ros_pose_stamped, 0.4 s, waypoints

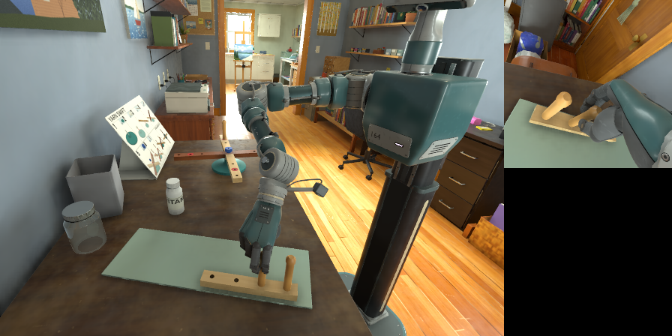R 513 102 871, 4 4 -100, 71 70 5, 10, tips 16 35 124, 24 59 125, 6 61 125, -10 40 60, -21 40 55. Base. Camera 712 452 1318, -37 -81 -46, -91 40 3
pose: {position: {x: 0.5126, y: 0.1020, z: 0.8714}, orientation: {x: 0.386, y: 0.922, z: 0.025, w: 0.011}}
gripper: {position: 0.0099}
thumb: {thumb_x: 0.0157, thumb_y: 0.0351, thumb_z: 0.1235}
index: {index_x: 0.0236, index_y: 0.0594, index_z: 0.1248}
middle: {middle_x: 0.0055, middle_y: 0.0607, middle_z: 0.1247}
ring: {ring_x: -0.0099, ring_y: 0.0403, ring_z: 0.0598}
little: {little_x: -0.0212, little_y: 0.0401, little_z: 0.0545}
base: {forward: 0.0000, left: 0.0000, turn_left: 0.000}

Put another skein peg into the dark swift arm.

pose: {position: {x: 0.5126, y: 0.0969, z: 0.8939}, orientation: {x: 0.386, y: 0.922, z: 0.025, w: 0.011}}
gripper: {position: 0.0000}
thumb: {thumb_x: 0.0164, thumb_y: 0.0467, thumb_z: 0.1195}
index: {index_x: 0.0226, index_y: 0.0545, index_z: 0.1231}
middle: {middle_x: 0.0059, middle_y: 0.0549, middle_z: 0.1221}
ring: {ring_x: -0.0099, ring_y: 0.0414, ring_z: 0.0571}
little: {little_x: -0.0213, little_y: 0.0408, little_z: 0.0522}
